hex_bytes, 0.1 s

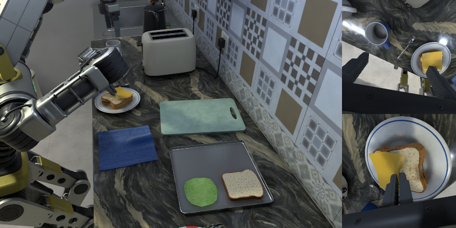R -257 649 1003, 24 92 32, -55 40 -73, 4. L -264 456 1211, 0 100 0, 48 0 -88, 110. Base. Camera 718, -1 61 79, 100 1 0

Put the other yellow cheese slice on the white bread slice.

80084B8147C17F6806F6C800800800800800800000800800800
